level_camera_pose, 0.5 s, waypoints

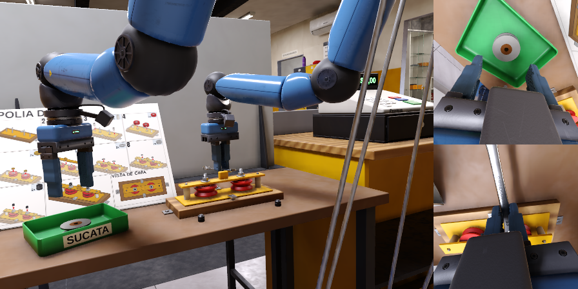R 5 166 885, 0 100 0, 89 0 46, 14. L -298 142 625, 0 100 0, 37 0 93, 70. Base. Camera 245, -1 12 99, 100 5 0
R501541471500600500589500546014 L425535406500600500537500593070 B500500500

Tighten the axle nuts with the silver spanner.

R504541468500600500589500546000
